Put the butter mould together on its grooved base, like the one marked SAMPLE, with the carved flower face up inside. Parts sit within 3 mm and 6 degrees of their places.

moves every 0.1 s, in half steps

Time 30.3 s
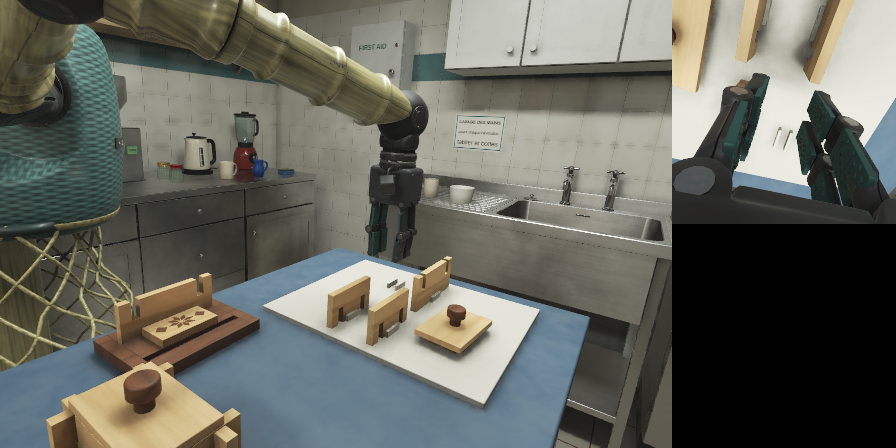C515 R527555425498600500420499560038e431465363

R591502532
R582502528
R559510521
R534516512e523516527
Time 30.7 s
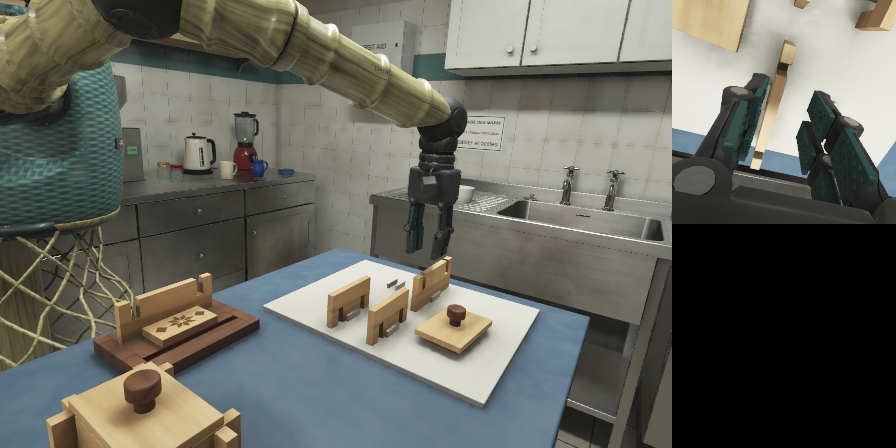C515 R544556431499600500420499560038e443465377

R514510504
R503504499
hold
hold
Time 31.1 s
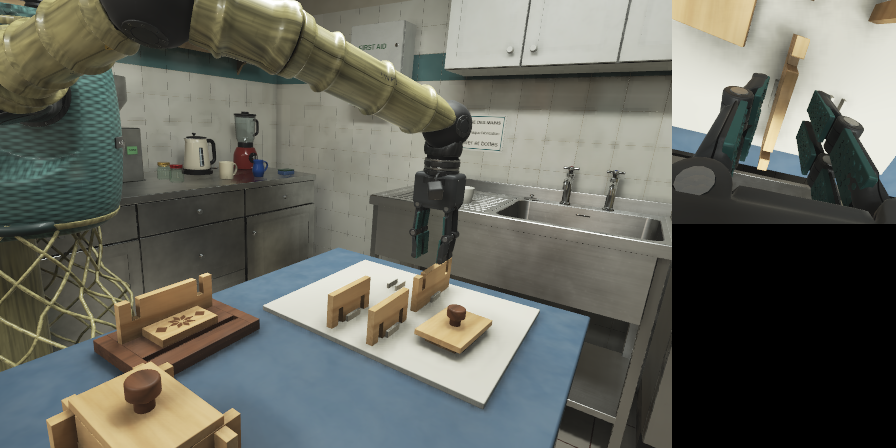C515 R546558431499600500420500560038e444467379

R499514502
R500532500
R500544500
R499546502
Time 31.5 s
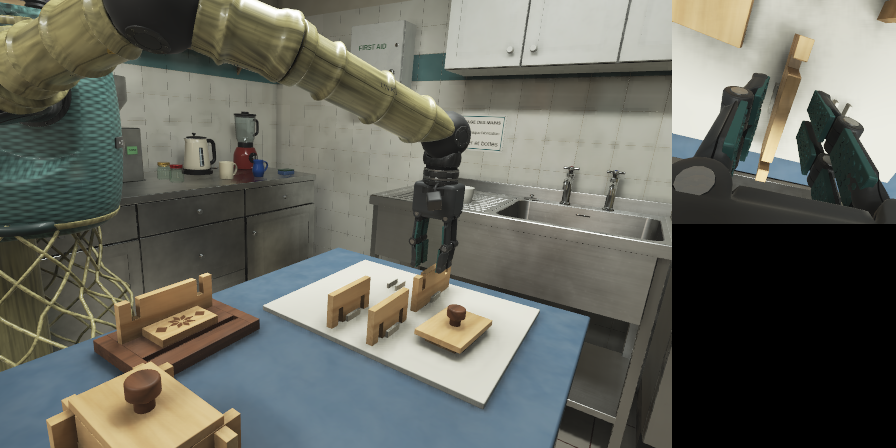C515 R546564431499600499420500560038e445469379

R498538504
R499526502e504516502
Re501512498
R498504499
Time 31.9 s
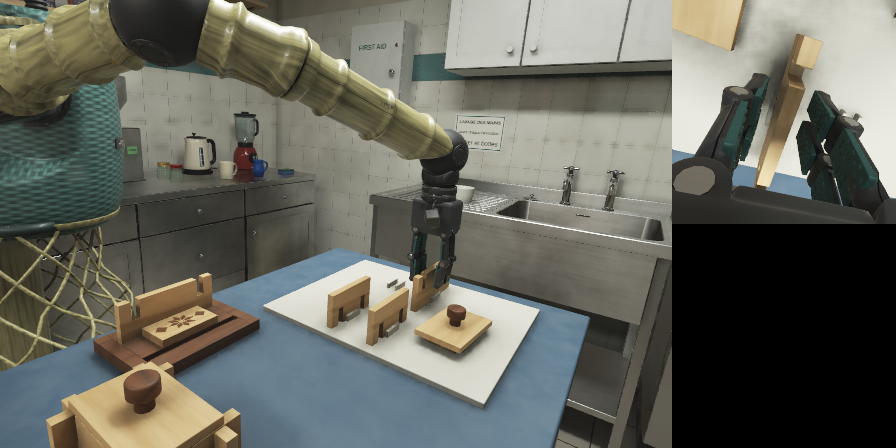C515 R546570431499600499420500560038e446472380

hold
R498498504500500500462
hold
R499498502
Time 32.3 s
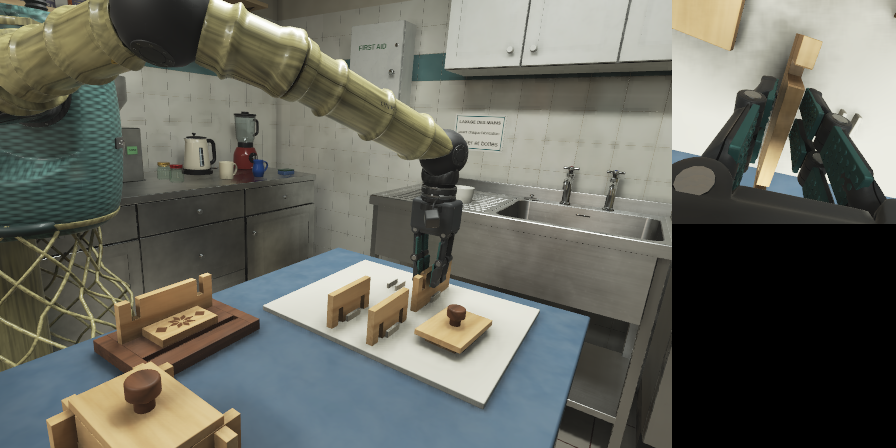C515 R546570431499600499420500560012e446472380

hold
hold
hold
R499476502
R498452499
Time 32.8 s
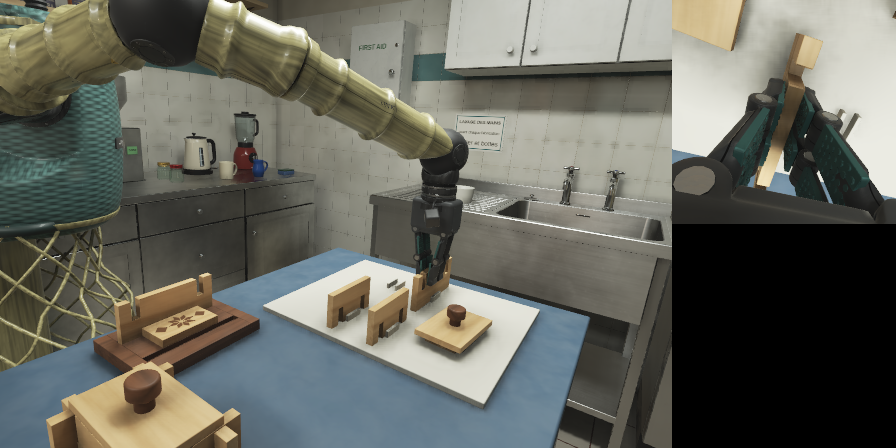C515 R546569431499600499420500560011e446471380

R496428500
R486416496e480468481
R462422482e462472456
R434442466500498500500e444478433
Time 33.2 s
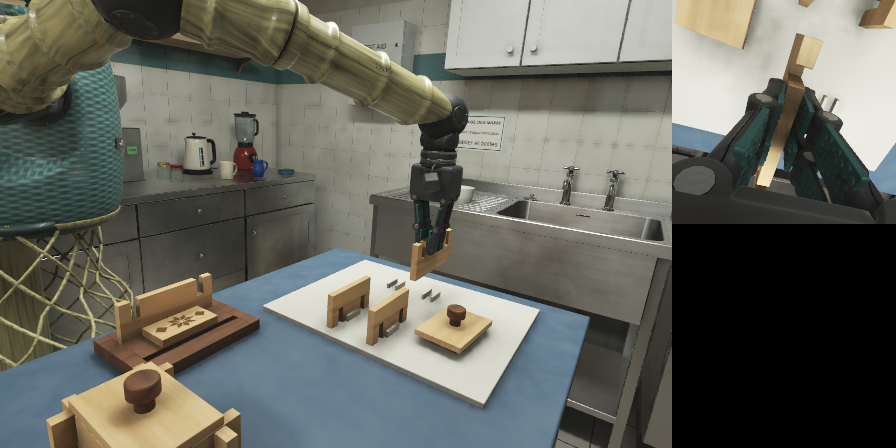C515 R543553430500600499420500560011e440464374

R414468457e430490418
R405490453
R403502452502500501500
R403502452
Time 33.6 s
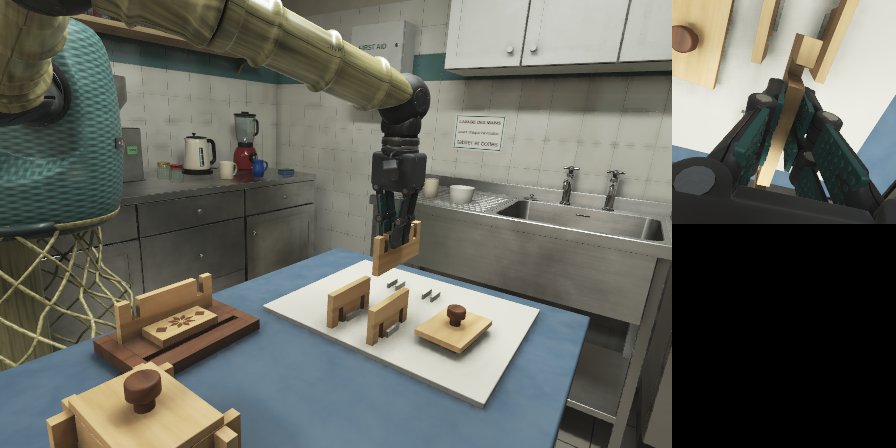C515 R523549420501600500419501559011e424463357

R401500452e417526424
R401500452501498503500e413540424
R403502452
R403502452
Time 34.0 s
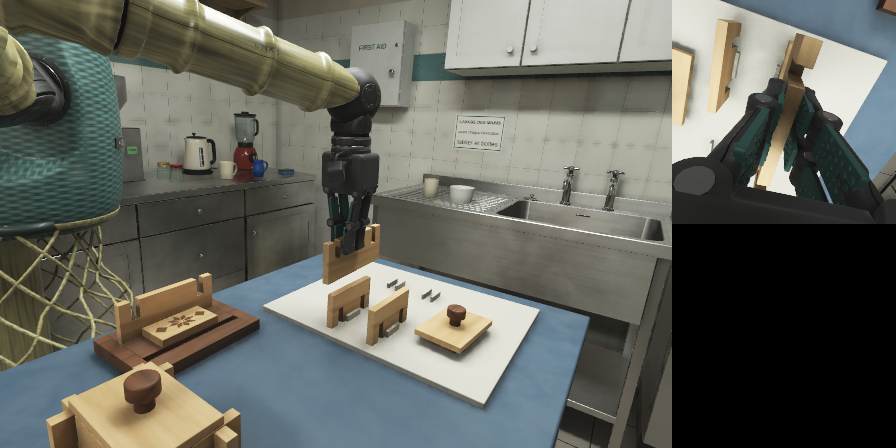C515 R502549409501600501419501558011e405471340

R401502452500498500500
R401502452
R401502452
R404502450
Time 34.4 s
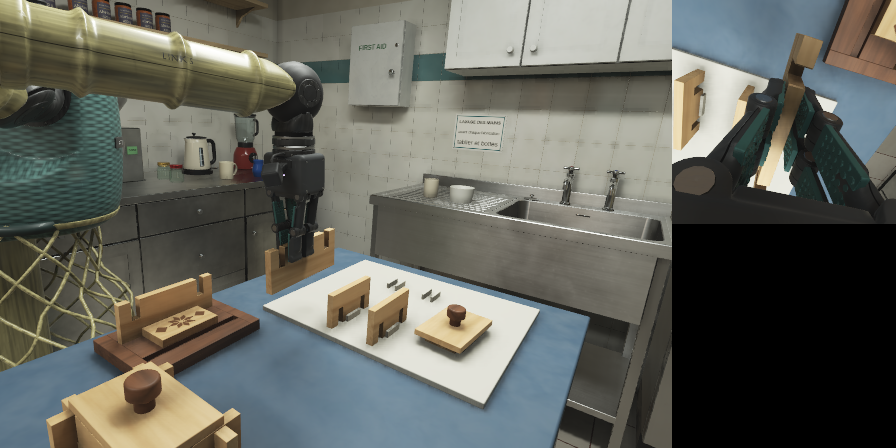C515 R481550399502600501418501558011e383485328

R401504452501500503500
R401504452
R401502452500498500500
R405506453e390590493
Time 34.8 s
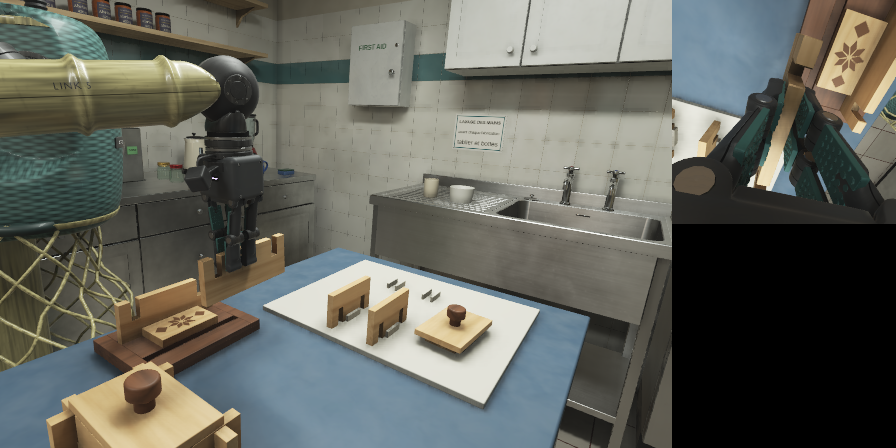C515 R460550388503600502418501557011e358507322

R414518457
R428530465
R457540479
R482546492
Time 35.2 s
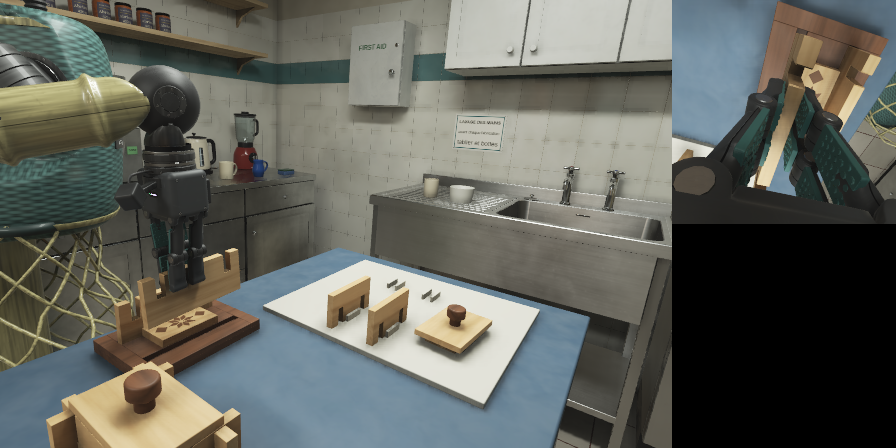C515 R445556381503600502418501557011e340520323

R496534498
R500520500
R499508502
hold
